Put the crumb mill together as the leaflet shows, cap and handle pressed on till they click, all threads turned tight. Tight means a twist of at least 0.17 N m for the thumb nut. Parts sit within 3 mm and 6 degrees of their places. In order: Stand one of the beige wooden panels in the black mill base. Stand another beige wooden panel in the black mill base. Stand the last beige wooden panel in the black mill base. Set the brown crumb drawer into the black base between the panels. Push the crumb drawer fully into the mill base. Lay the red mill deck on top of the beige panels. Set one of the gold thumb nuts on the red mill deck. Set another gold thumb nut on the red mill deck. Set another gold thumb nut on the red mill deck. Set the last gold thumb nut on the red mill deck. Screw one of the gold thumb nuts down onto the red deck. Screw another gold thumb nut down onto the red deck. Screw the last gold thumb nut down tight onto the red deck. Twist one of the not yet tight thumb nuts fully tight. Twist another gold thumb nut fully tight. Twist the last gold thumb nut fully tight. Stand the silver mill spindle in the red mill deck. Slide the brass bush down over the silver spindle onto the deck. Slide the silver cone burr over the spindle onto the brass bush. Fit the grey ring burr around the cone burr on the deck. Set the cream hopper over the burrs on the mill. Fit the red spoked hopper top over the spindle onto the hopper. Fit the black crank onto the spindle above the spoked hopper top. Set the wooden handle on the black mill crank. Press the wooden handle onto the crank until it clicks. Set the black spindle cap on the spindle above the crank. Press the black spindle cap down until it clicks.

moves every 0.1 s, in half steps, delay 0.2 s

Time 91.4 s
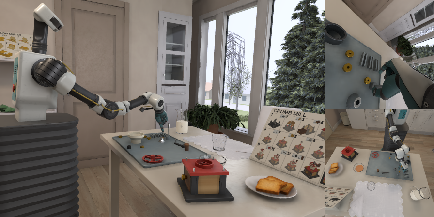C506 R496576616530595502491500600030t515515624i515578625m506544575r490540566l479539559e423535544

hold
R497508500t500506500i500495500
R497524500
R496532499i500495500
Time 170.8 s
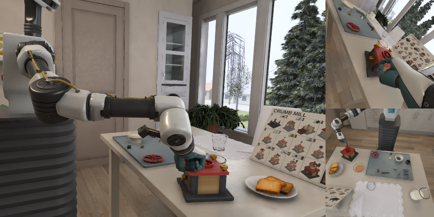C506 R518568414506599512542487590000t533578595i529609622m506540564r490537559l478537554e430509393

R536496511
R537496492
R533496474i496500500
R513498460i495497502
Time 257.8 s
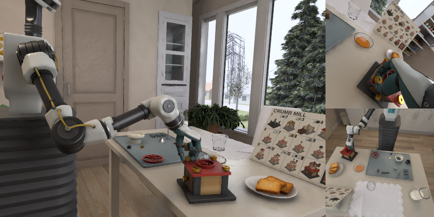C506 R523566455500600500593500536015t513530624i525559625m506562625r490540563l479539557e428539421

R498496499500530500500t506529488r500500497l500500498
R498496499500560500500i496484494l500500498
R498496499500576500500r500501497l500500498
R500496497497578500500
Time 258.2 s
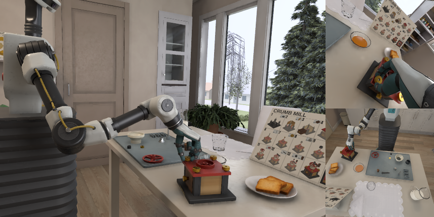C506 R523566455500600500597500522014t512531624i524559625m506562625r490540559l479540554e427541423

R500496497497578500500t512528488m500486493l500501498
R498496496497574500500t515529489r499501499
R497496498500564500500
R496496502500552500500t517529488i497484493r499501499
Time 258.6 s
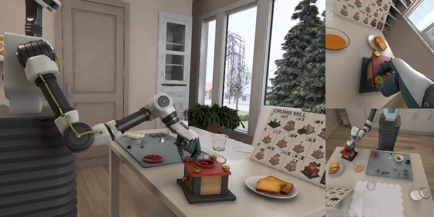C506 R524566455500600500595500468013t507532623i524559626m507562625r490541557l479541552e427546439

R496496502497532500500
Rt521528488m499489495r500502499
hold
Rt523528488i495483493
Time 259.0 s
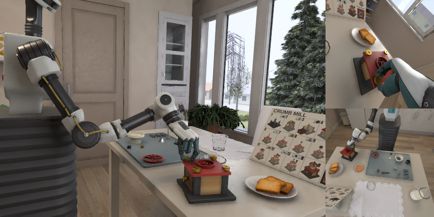C506 R523566455500600499581499442011t505533622i525559625m507560624r490542556l478541551e430546450

hold
Rt524528488
R498496503
R498494503
Rt514530487i496481492
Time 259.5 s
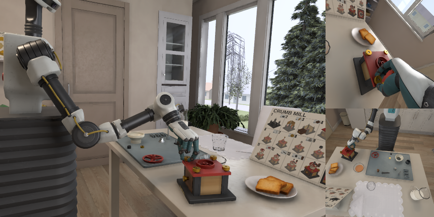C506 R523566455500600499581499442013t509532623i525559626m506561624r490543556l478541551e430546450

hold
Rt490515493i497486494
R490494503t489506498
Rt491502500i498490496m500493497r500499501
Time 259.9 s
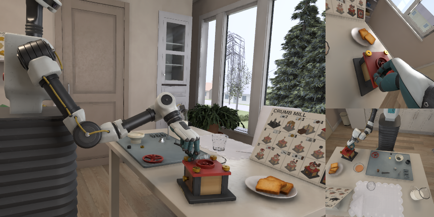C506 R524566455500600499581499441000t530551617i524556625m506558623r490543556l478541551e430546450

R490492503t489488505i500502499m500503500r500498503l500500503
R490492503502500501500t487471507i501516500m501515501r500499505l501498507
Rt490467507i501514500m501518501r500498506
R491490499t487461507i500517501m501517501r500499504l500499503
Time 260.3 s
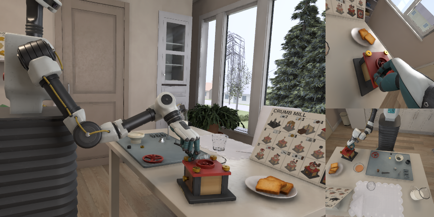C506 R524566455500600499581499441000t529550617i523558625m506561624r490542558l478541552e430546451

R492482497t486467503m500508501r500500502l500500502
R500462497t494489500m500502500r500500502l500500502
R500460500t499501500i500502500r500500502
R499468502t502507500m500499500r500500502
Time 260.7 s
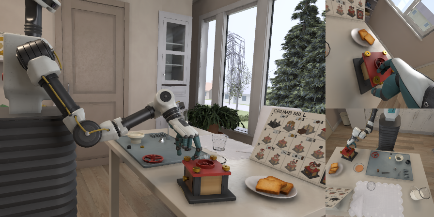C506 R523563455500600500581500441048t516513624i524576625m507579625r490541562l478540557e431545450

Rr500500502
R496492502
Rr500499501
hold
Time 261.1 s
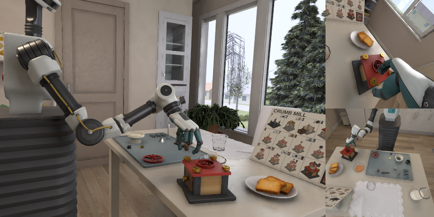C506 R523557455500600500581500441047t515515624i524578625m507578625r490541566l479539559e433544451

B501503500
B504513501
B508526503
B512539504
B515549505
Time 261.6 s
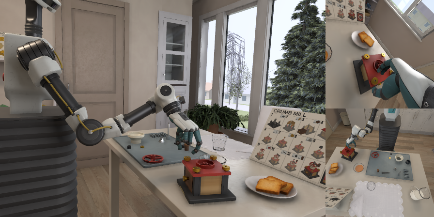C506 R523558458499600500581501441047t515516624i524578625m507578625r490540566l479539559e433544453

B516555506
B517558506
B517556506
B515551506
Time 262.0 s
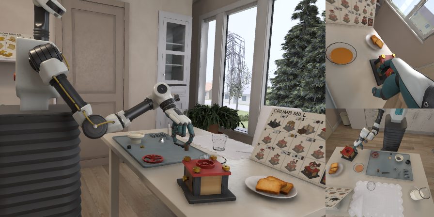C506 R519557481500600500582500443047t515516624i524578625m507578625r490540566l479539559e429544476

B513544505
B510533503
B506520502
hold
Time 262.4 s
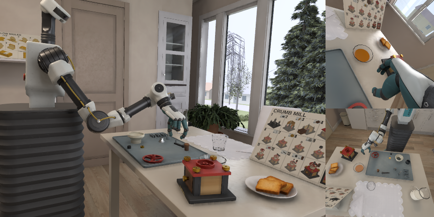C506 R515557509500600500583500444047t515516624i524578625m507578625r490540566l479539559e425544498

hold
hold
hold
hold
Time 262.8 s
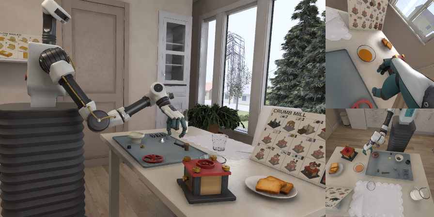C506 R514558511500600500583500444047t515516624i524578625m507578625r490540566l479539559e424544504

hold
hold
hold
hold
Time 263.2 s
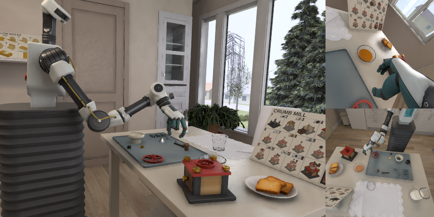C506 R514557512500600500583500444047t515516624i524578625m507578625r490540566l479539559e424544504

hold
hold
Rt501499501i500502501m500498499
Rt500492501i498510501m499486492
Rt500482501i495518501m498474477
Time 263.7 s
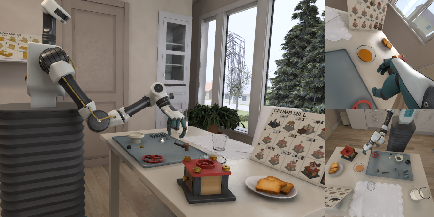C506 R514558512500600500583500444047t515516624i524578625m507578625r490540566l479539559e424544504

Rt500476499i493523498m499470460
Rt500480497i494518497m501480458
Ri496510497m501491476
Rt500496499m501497491
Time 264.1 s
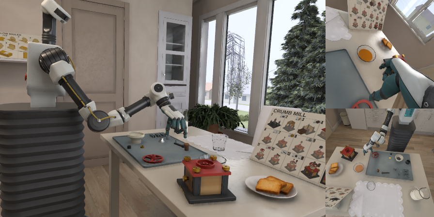C506 R514558512500600500583500444063t515495625i518599626m505547594r490540566l479539559e424544504

Rm500500496
Rt501499500
Rt500499500
Rt500504501i500496501
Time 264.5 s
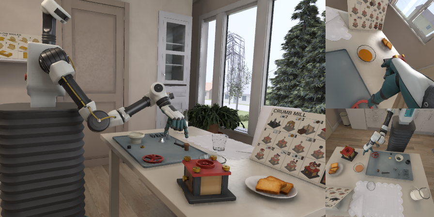C506 R514557512500600500583500444071t515488623i515605624m506543576r490540566l479539559e424544504

R496496517500492500500t500513502i500482502
R494496540500484500500t500513501
R492496563500474500500t500512500i500486500
R491494579500466500500i500489500
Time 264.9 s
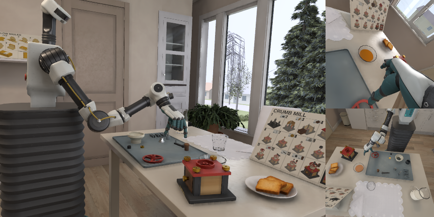C506 R514558514499600500585500447060t515494624i515595626m506544574r490540566l479539559e424544505

R492494587500460500500t500503499i500488500
R491496589501460498500t500502498i500488500
R491498589501460498500t500510500i500495500
R491496589500460500500t500511500i500497500
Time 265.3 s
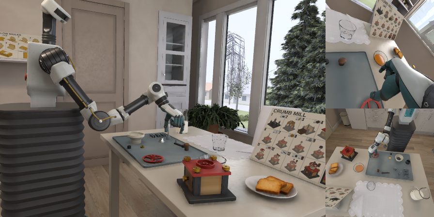C506 R513557528499600500594501467043t515504625i515581626m506544574r490540566l479539559e422545514

R491494589500462500500t500511500
R490496588501462498500t500499500i500498500
R490496588501460498500t501507499i501489498m500500499r500500499l500500499
R491496589500460500500t500504500i500499500m501500500r500500501l500499500
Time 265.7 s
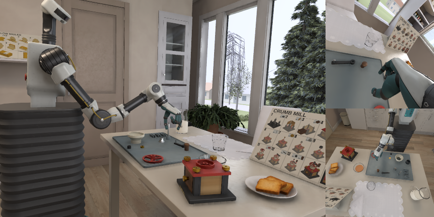C506 R511557550500600499600500498029t515515625i515575626m506544574r490540566l479539559e420544526

R491496589500462500500i499501500
R491496589501462498500t499502500m500500501r500500501
R490496588501460498500l501500500
R491496589503460500500t500501500i500501500
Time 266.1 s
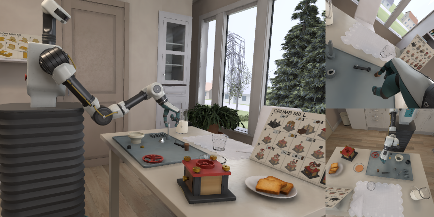C506 R510557568500600499596500527024t515519625i515572625m507543574r490540566l478539559e419541536

R491496589502462501500
R491496589500462500500
R491494586500460500500
R490496588501460498500
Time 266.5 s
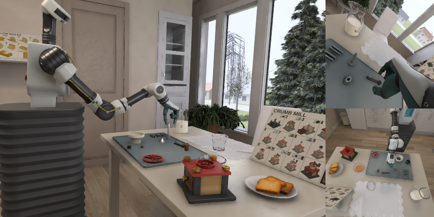C506 R509557587500600500585500553023t515520624i515574625m506543574r490540566l479539559e420536544

R491496586501462498500
R490496588501462498500
R492494575503466500500
R493496559502474501500
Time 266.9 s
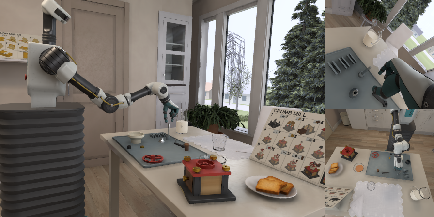C506 R507557603500600499569500573023t515520624i515574625m506543574r490540566l479539559e423528552

R496496534500486500500
R495494514
hold
hold
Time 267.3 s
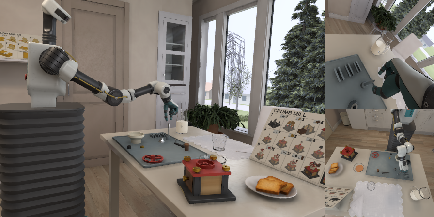C506 R507557616500600500553500585023t515520624i515574625m506543574r490540566l479539559e427518556

hold
hold
hold
R500498500
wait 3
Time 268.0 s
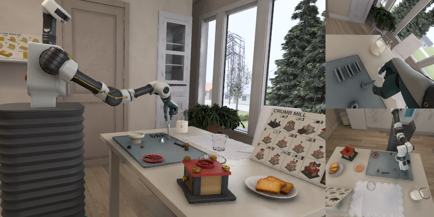C506 R506557616500600500553500585023t515520624i515574625m506543574r490540566l479539559e427518556

R496516499t500505500i500495500
R494536501
R494550501500498500500t500505500
R496550499t500505500i500495500
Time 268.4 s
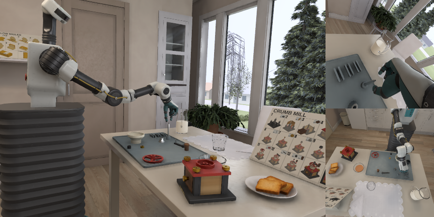C506 R506560616500600500553500585020t515522624i515572625m506543574r490540566l479539559e427519556

R496540499t500504500i500495500
R497524500t500504500i500495500
Rt500504500i500495500
Rt500504500i500495500
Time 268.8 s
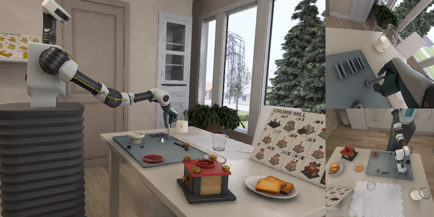C506 R506569616500600500553500585012t515528625i515566625m506543574r490540566l479539559e426520555

R497496500t500504500i500495500
Rt500505500i501495500
Rt500505500i501495500
Rt500505500i501495500
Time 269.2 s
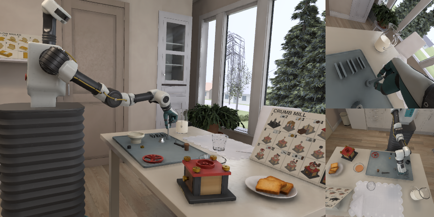C506 R506570616500600500553500585005t515532625i516561626m506543574r490540566l479539559e426520555

Rt499505500i500494500
Rt500505498i500494498m500500499r500500499
Rt501511496i502489495m500500497r500500497l500501498
Rt502516494i503484493l500500497
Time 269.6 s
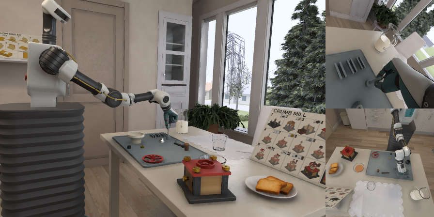C506 R506570616500600500553500585000t515535625i516557627m506543574r490540566l479539559e426520555

R497494500t502516494i503486494m500500497r500500497l501500497
R497478500t502516494i502485494m500500497r500500497l501500498
R497460500m500500497r500500497l501501498
R497452500i502484494m500500497r500500497l500500498
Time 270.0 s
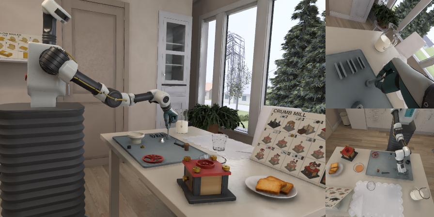C506 R506570616500600500553500585000t515537624i517556625m506544571r490540563l479539556e426520555

R496458499
R497474500m500500497r500500497l500500498
R497488500
hold
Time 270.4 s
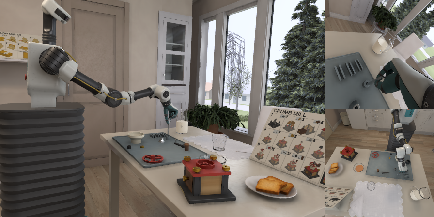C506 R506562616500600500553500585000t515537624i516556626m506544568r490540560l479539554e426520556

Rm500500497r500501498l500501498
R498496496500502500500
R501492474500506500500
R508488447501512498500m500501498r499501499l500501499
R512486420501518498500
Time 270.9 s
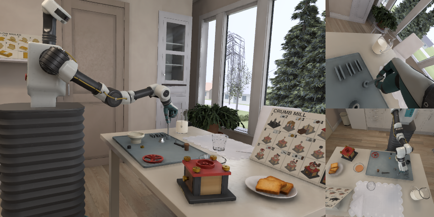C506 R506562616500600500553500585000t515537624i516556626m506544564r491540557l479540552e426520556

R514484403500522500500
R516482397500524500500r500502499
R517482395500526500500
R517482395500524500500
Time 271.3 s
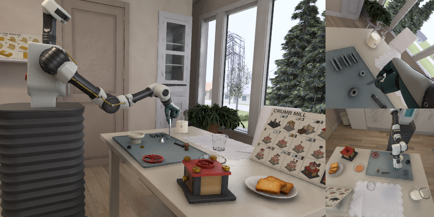C506 R509559600501600501563499578000t515537624i516556626m506545562r490541556l478541551e425529548

R517482395500524500500
R517482395500524500500
R516482397500524500500
R517482395500526500500
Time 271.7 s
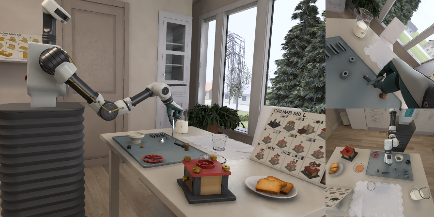C506 R513556578501600501576498565000t515537624i516556626m506545562r490543556l478541551e426536536

R517482395500526500500
R517482395498524499500
R516480397498524499500
R517480395500524500500
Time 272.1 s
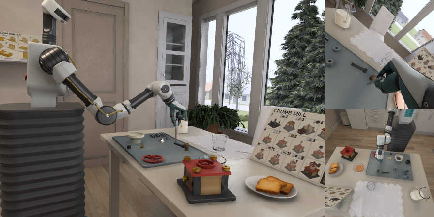C506 R518553555501600502587498550000t515537624i516556626m506545562r490543556l478541551e428540520

R516482394500524500500
R517482395500524500500
R517482395500526500500
R517480395498526499500
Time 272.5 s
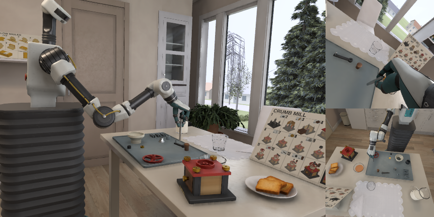C506 R522550533502600501594498534000t515537624i516556626m506545562r490543556l478541551e430539502

R516482397498524499500
R516480397500524500500
R516482394500524500500
R517480395500524497500
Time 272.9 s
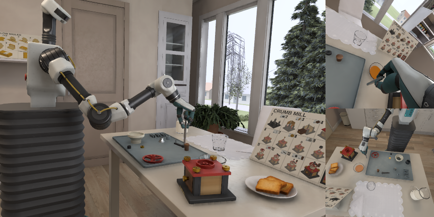C506 R525548513502600501598498518000t515537624i516556626m506545562r490543556l478541551e432534485

R517482395500526497500
R517480395498526499500
R517480395500524500500
R516482397500524500500
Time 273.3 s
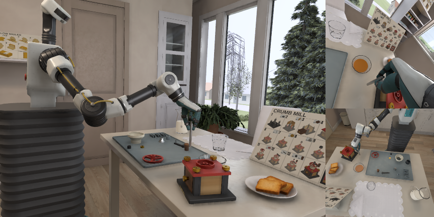C506 R530544488503600500600497498000t515537624i516556626m506545562r490543556l478541551e431526469

R515482395498524499500
R516480397498524499500
R517480399500524497500
R512488413500522497500
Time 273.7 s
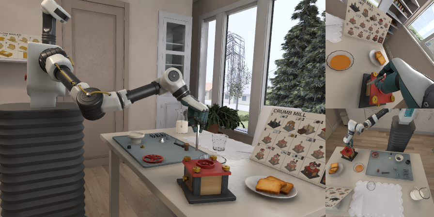C506 R534541465503600500598497480000t515537624i516556626m506545562r490543556l478541551e432518461

R508500432498516499500
R503514461498510499500
R501526484
R497520498
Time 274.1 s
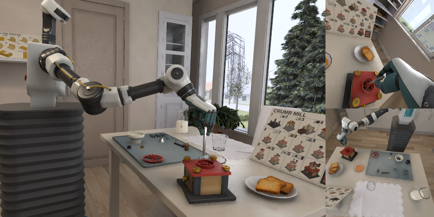C506 R538540447503600500594497466000t515537624i516556626m506545562r490543556l478541551e434513459

hold
hold
hold
hold
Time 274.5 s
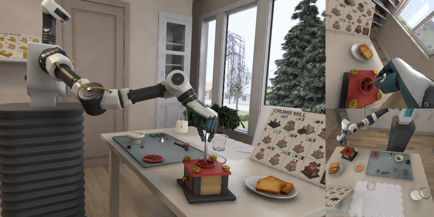C506 R538544445504600499593496464000t515537624i516556626m506545562r490543556l478541551e434514460

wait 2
R494494501
hold
Rt503515495
hold
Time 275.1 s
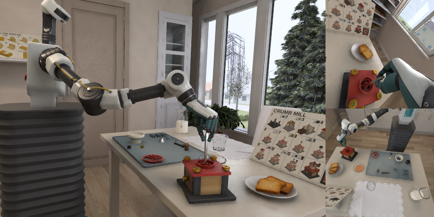C506 R538544445504600499593496464000t515537624i516556626m506545562r490543556l478541551e434514460

hold
R499496502502502501500
R499498502503502500500
R498498503503502500500
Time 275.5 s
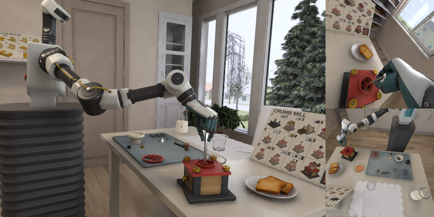C506 R538544445504600499593496464000t516537624i516556626m506545562r490543556l478541551e434514460

hold
hold
R496498502498498499500
R496502502498494499500
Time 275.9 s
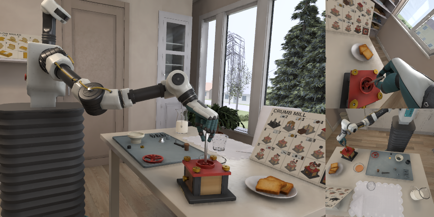C506 R538544445504600501593497463000t516537624i516556626m506545562r490543556l478541551e434514460

R497506500
R496506499
hold
hold
